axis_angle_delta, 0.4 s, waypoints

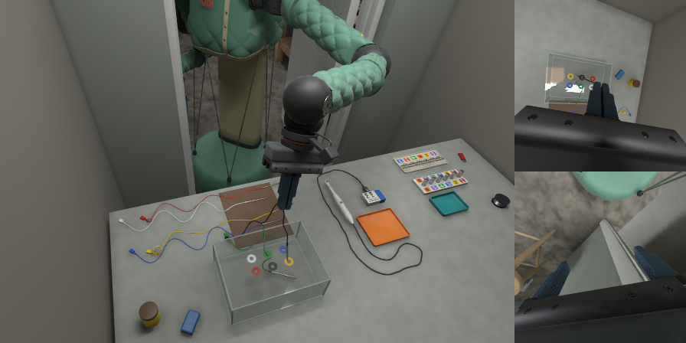R 307 -158 674, 13 10 -99, -18 98 8, 110. L 988 601 1150, 44 7 -89, 58 -78 23, 2. Camera 1409 684 1678, -65 -23 -72, -39 92 6

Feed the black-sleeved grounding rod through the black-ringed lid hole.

right position: 0.0 0.0 0.0; rotation: 0.12 -0.91 -0.40 0.1
left position: 0.0 0.0 0.0; gripper: 0.5
